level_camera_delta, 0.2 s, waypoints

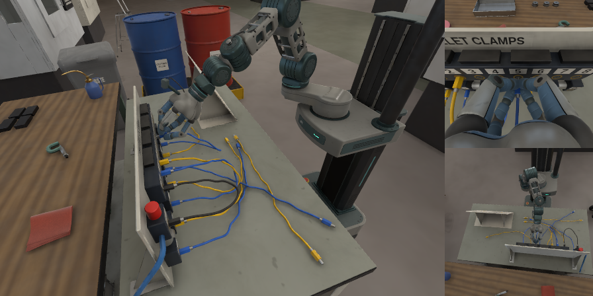R -222 416 592, -73 64 -24, 21 54 81, 5, tips 0 -8 155, 9 0 156, 0 16 156, -21 0 158. Base. Camera 632, -4 65 76, 100 6 0

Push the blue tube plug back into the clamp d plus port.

R499500500500500500513t500485502i513500501m500507501r498500499 B500500500
